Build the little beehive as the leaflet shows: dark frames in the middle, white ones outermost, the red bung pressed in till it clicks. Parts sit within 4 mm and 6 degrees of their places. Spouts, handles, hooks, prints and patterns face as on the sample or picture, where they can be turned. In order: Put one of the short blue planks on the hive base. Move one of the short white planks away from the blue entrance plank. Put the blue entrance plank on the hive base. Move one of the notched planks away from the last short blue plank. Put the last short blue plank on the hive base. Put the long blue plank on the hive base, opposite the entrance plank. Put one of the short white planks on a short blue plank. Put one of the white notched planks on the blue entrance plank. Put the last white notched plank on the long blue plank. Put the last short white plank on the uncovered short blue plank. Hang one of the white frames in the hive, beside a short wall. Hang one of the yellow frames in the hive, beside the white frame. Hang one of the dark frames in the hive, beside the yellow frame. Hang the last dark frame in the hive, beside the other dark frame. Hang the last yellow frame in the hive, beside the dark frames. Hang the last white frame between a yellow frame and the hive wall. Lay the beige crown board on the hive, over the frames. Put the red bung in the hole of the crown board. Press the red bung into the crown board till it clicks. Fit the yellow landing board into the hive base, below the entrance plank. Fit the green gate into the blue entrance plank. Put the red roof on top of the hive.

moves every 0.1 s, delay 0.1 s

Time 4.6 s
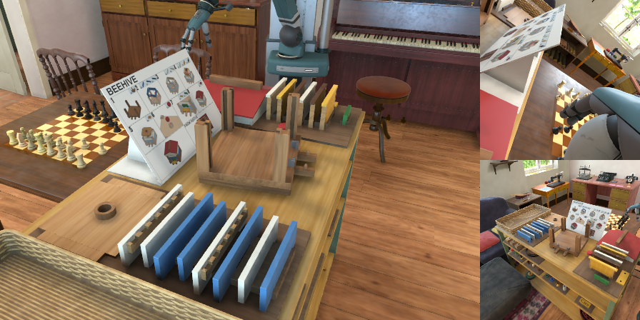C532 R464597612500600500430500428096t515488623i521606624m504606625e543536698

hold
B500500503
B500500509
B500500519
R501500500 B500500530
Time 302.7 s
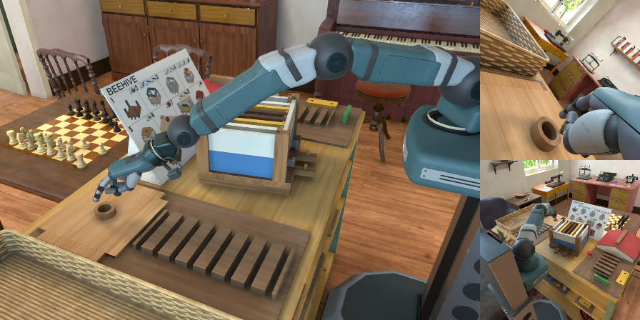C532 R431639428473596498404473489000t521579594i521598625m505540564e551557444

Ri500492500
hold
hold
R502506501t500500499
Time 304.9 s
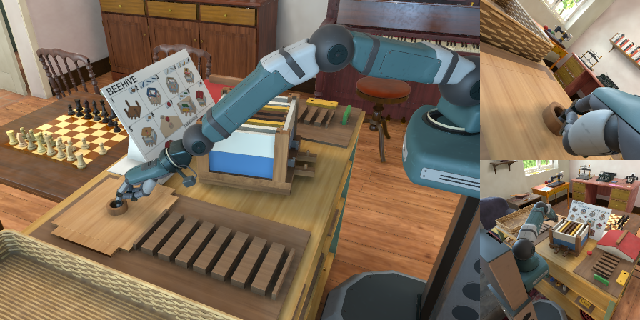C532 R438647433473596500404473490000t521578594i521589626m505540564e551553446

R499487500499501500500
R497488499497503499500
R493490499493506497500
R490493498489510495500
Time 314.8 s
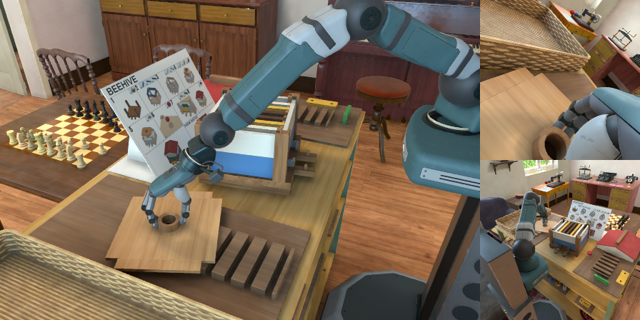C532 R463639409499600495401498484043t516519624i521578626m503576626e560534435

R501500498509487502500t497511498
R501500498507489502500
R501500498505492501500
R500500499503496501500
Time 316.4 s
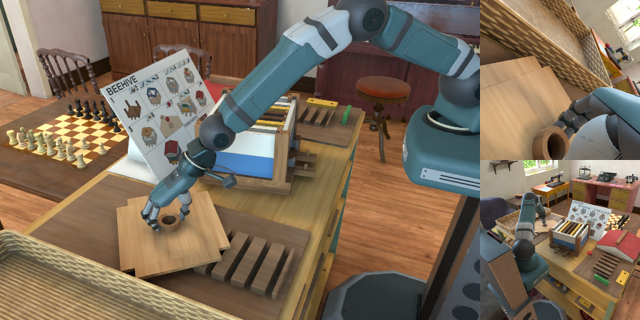C532 R463639409491598516412500453043t514519624i521578625m504576626e560534434

Rt500499500i500501500m500501500
Rt500497500i500503500m500503500
Rt500495500i500505500m500505500
hold
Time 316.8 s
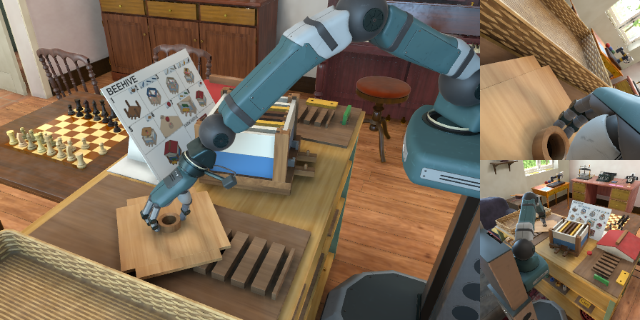C532 R463639409491598516412500453049t514516624i522581625m504580626e560534434

Rt500496500i499500500
R500500500t501498500i500499500m500500499
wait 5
R500499500
hold
hold
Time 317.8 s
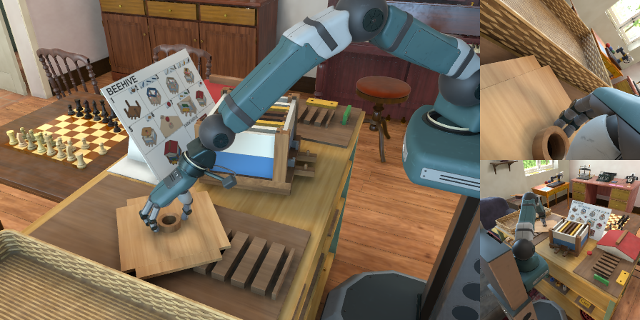C532 R463639409491598516412500453054t515513625i522582625m504581625e560534434

hold
Rt500505500i500495500m500495500
hold
Rt500505500i500495500m500495500
Rt500504500i499500500m500496500
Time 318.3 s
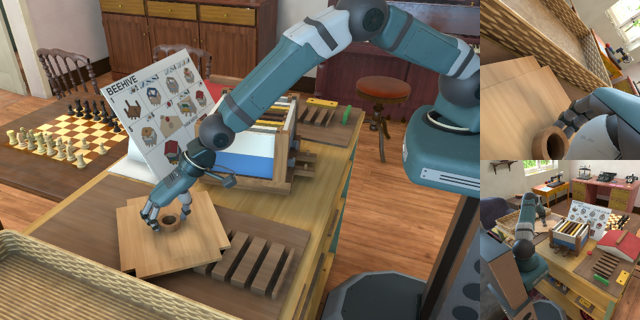C532 R463639409491598516412500453045t515517625i521578625m504576625e560534434

Ri499497500m500499500
Rt501512498i499492499m500497499
Rt502520495i500486497m500494498
Rt502521495i500486497m500493498
Rt502522495i500484497m500491498
hold
Rt501522495
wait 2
R500492500
R500483501
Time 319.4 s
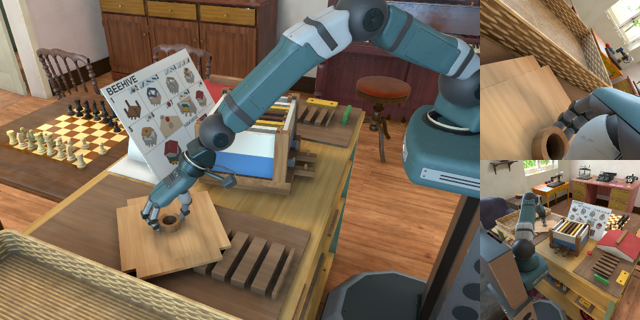C532 R463639409491598516412500453042t515519624i522576625m504575625e561534434

R501472503500500501500
R504465506500501501500t501521495i499486497m501493498
R507457511500502500500
R509452515500503499500
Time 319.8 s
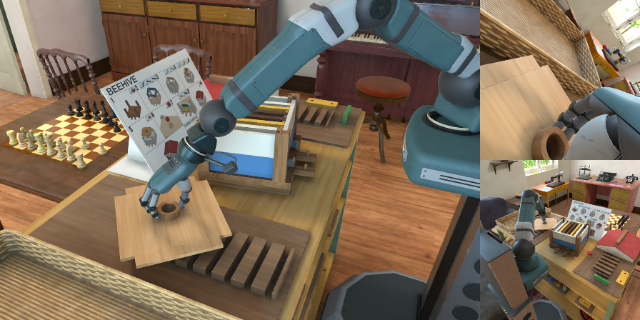C532 R464627410490598516411499454042t515519624i522576625m504575625e566525436

R510449518499503500500
R510449518499503500500
R511448519500503499500
R512451521500504499500
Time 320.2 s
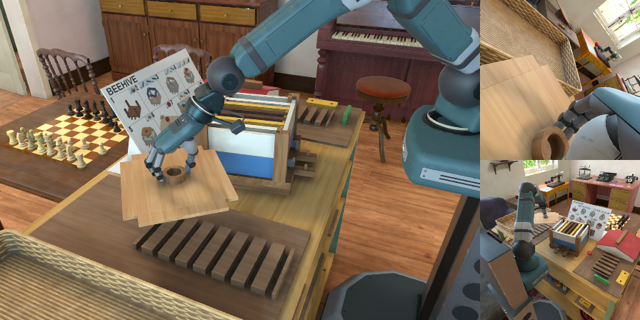C532 R468608416491598516410499457042t515519624i522576625m504575625e573515440

R517465530499506500500
R522480538499507500500
R525491545500508499500
R527496547500508499500
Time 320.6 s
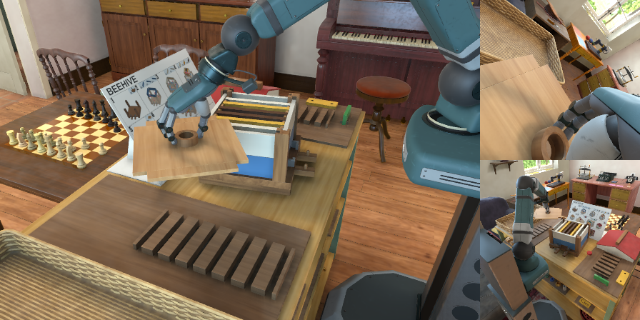C532 R475594428492598515406498465042t515519624i522576625m504575625e584505445

R528499548500509500500
R528500548500509500500
R527500548500509499500
R527500548500509499500
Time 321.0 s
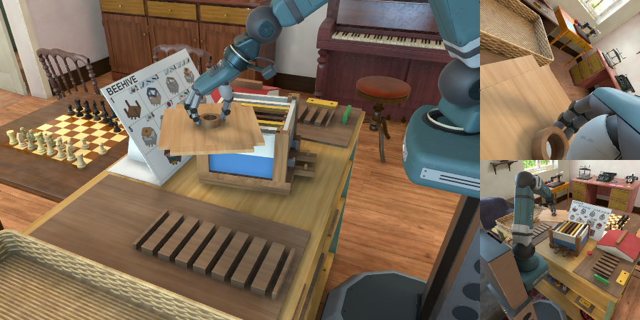C532 R487593448494599516403498477042t515519624i522576625m504575625e595498451

R528500549501509500500
R528500549501509500500
R528500549501509499500
R527500548501509499500
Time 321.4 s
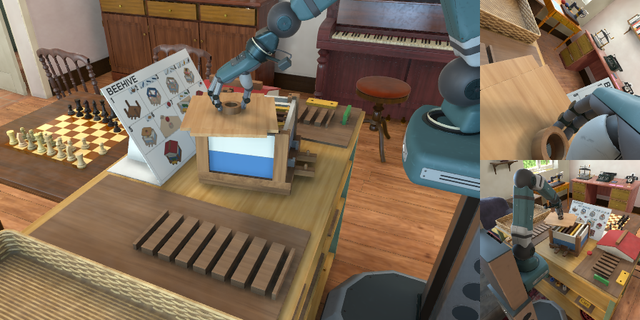C532 R501593470497599517400498492042t515519624i522576625m504575625e605493457

R525500544502508499500
R521501538502507500500
R514506526501505500500
R507509514
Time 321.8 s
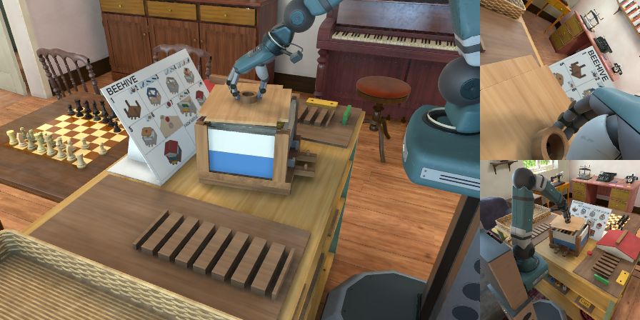C532 R511594486499598519400499504042t515519624i522576625m504575625e610492459

R503507506
hold
R501499501500500500500
hold
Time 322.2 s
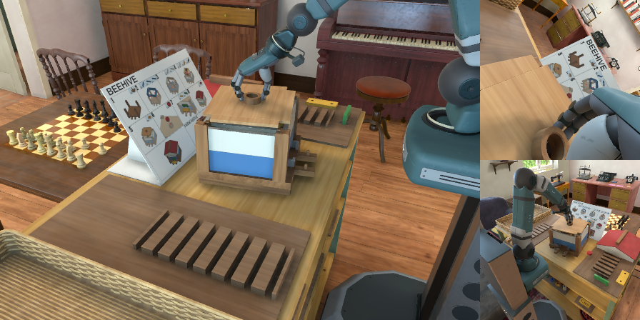C532 R512597488500598519400499505042t515519624i522576625m504575625e609492460

R499499501500501500500
R499501502498503500500t502521496
R500503502497504500500
R500502501498503500500
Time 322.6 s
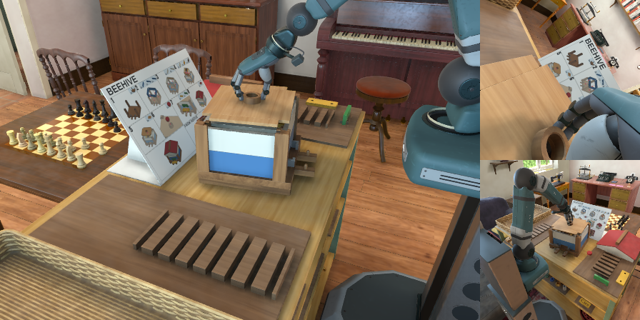C532 R512597489501598517400499508042t515519624i522576625m504575625e608493460

hold
Rt502520496i499487498
Rm500494499
R501500500t502519496
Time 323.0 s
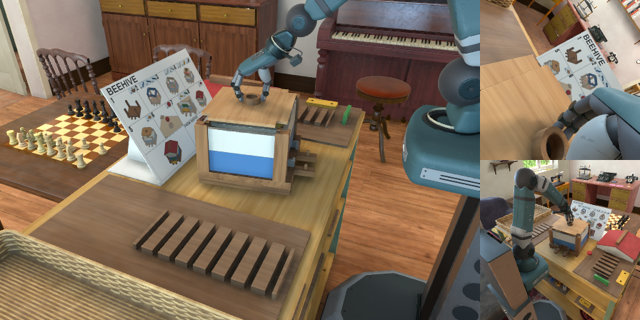C532 R512597489501599516400499509042t515518624i521576625m504575625e608493460

R501503500
R500506500
R500507500t501518496i499488498
R500507500
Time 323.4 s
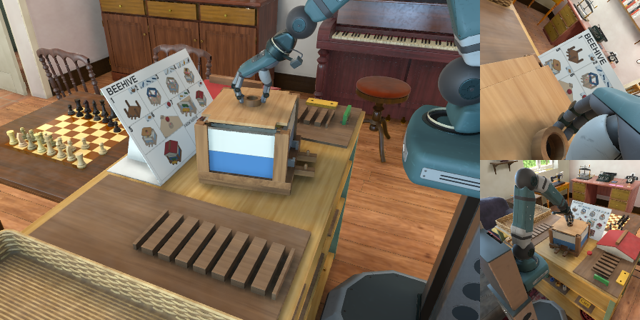C532 R512600489501599516400499509042t515518624i521576625m504575625e607493461

R500507499t501517497
R500506500
R500504500
hold
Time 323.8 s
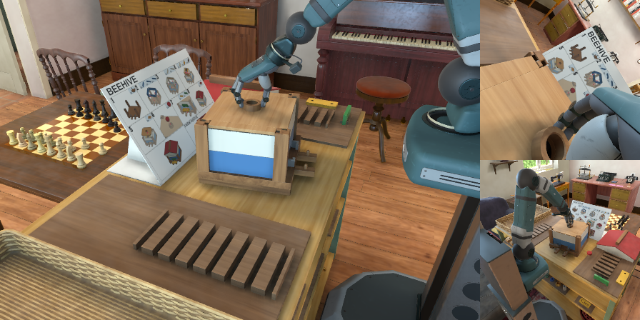C532 R512602489501599516400499509042t515518624i521576625m504575625e605494461

hold
R500500500t501509499i500494499m500497499
Rt500501500i501500500m500499500
Rt500498500i500502500m500502500
Rt500496500i500504500m500504500
Rt500492500i499508500m500508500
Ri500506500
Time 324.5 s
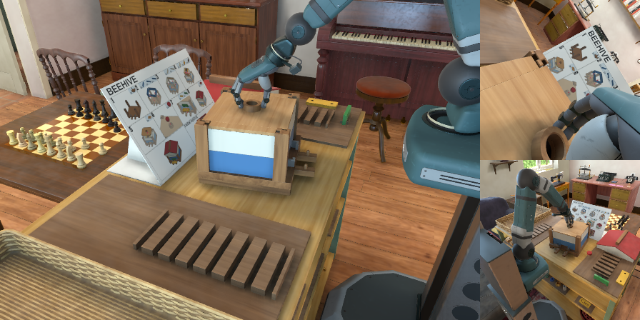C532 R512602489501599516400499509049t515515625i522579625m504578625e605494461

Rt500496500i500502500
hold
Rt500501500
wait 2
R500495500t500504500i500498500m500498500
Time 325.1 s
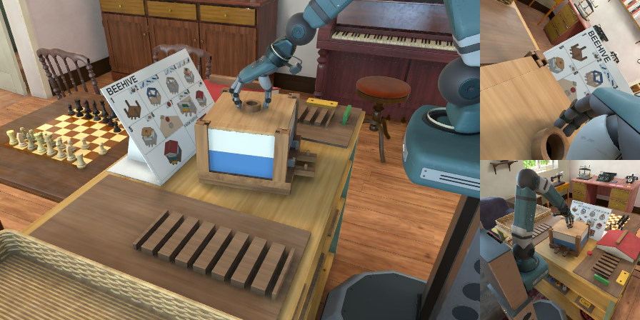C532 R512602489501599516400499509058t515510625i521583625m504584625e605494461

R500488500t501515498i499490499m500495499
R500477500t501506500i500496500m500497500
R502470503500501500500t501517497i500488499m500492499
R511474517500505500500t499493500i500504500m501500500
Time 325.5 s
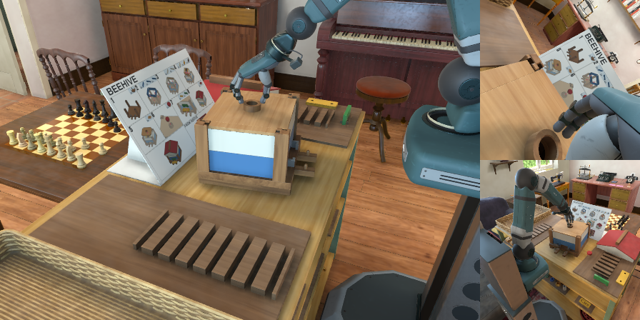C532 R512597489501599516400499509044t516520624i521577625m504580625e608493460

R521485532499509500500i500505500m500502500
R526499542499512500500t499489501
R529509547499514500500
R530513549499514500500
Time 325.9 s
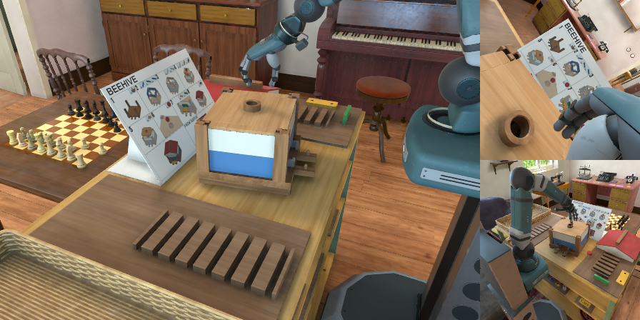C532 R521591502502599515403499523051t515514624i521580625m504580625e616491461

R531515550500514500500
R531516550500514500500
R529520547500513500500
R524533538500511500500
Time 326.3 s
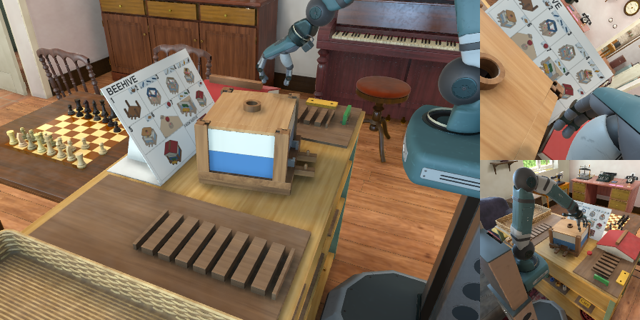C532 R532596519505599513409499540052t515513624i521580625m504580625e616491464

R518546528500508500500
R514553522501506500500
R512553519501505500500
R510549514
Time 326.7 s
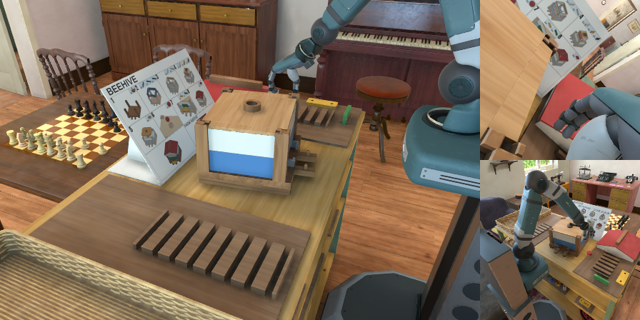C532 R540617532506599512415499553052t515513624i521580625m504580625e605498478

R506543508500502500500
R503533504
R501522502
R501511500
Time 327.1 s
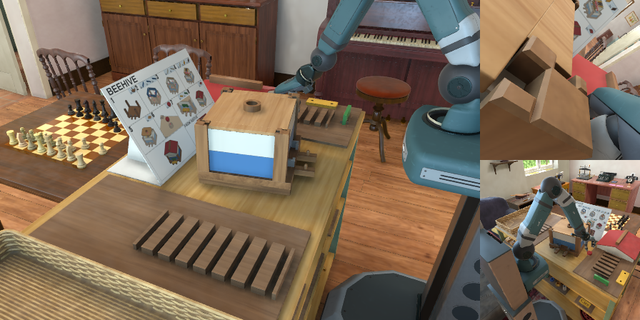C532 R543633535507599511417499555052t515513624i521580625m504580625e597505487

hold
hold
hold
hold
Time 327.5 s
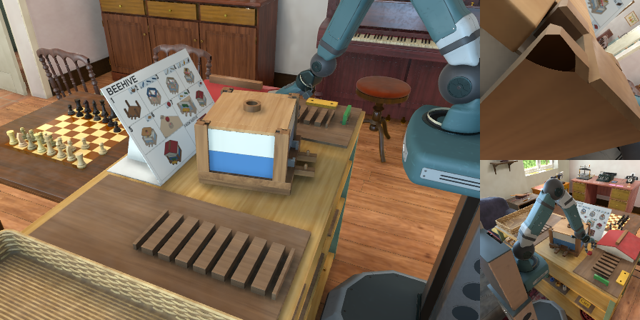C532 R543635535506599512417499555052t515513624i521580625m504580625e596506487

R500507500
R500514500
R500516500
R500514500
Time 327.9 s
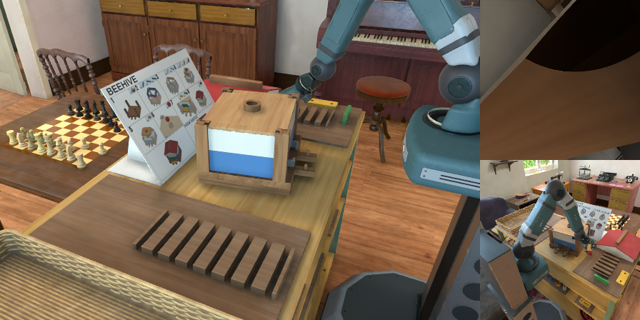C532 R543639535506599512416499555052t515513624i521580625m504580625e594508490

R501512500
R500510500
R500507500
hold
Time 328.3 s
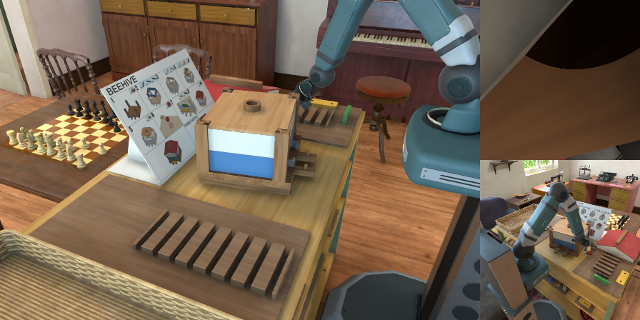C532 R543644535507599512417499555052t515513624i521580625m504580625e592511492

hold
hold
Rt501512500i500489500m500488500
Rt501505500i500498500m500499500
Rt500504500i500497500m500497500
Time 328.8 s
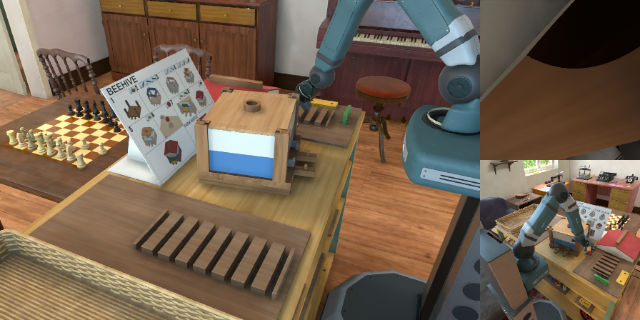C532 R543644535506599512417499555041t515519624i521575625m504575625e592511492

Rt500503500i500495500m500495500
Ri500495500m500495500
Rt500504500i500498500m500495500
Rt500503500i500499500m500501500
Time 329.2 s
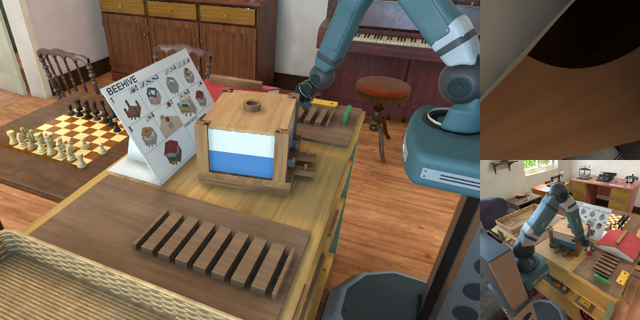C532 R543644535506599512417499555037t515520625i521573626m504572625e592511492

Rt500507499i500496499m500499499
Rt501511498i500493499m500498499
Rt501510498
Rt501511498i499492499m500496499
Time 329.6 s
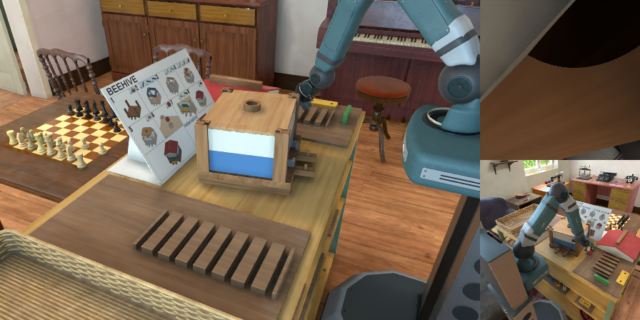C532 R543644535506599512417499555035t515522624i521572626m504572625e592511492

hold
hold
R500499500i500492498
R500496500e500496500
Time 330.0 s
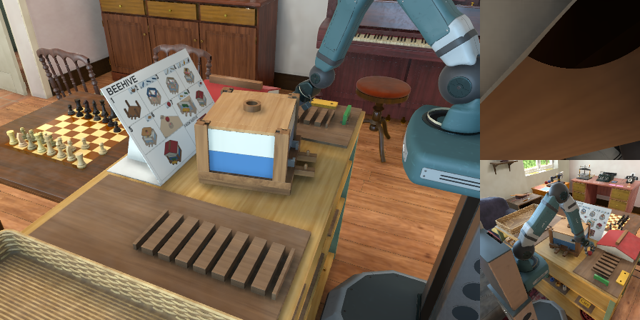C532 R543644535506599512416499555035t515522624i521572626m503571625e592511492

R500492500e500492500
R500487500e500487500
R500483500e500483500
R500479500e500479500
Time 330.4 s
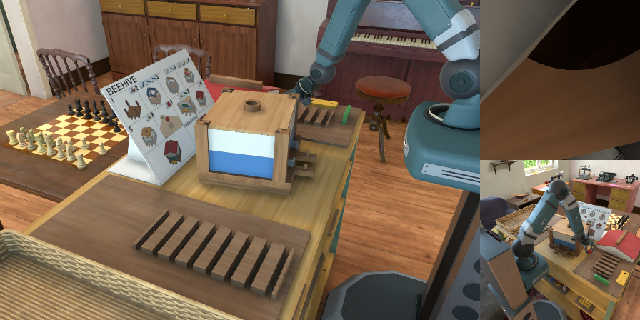C532 R543640535506599512416499555035t515522624i521572625m504571625e592508492

R500476500e501477499
R500474500e502476498
R500476500e502477499
R500478500e500479500
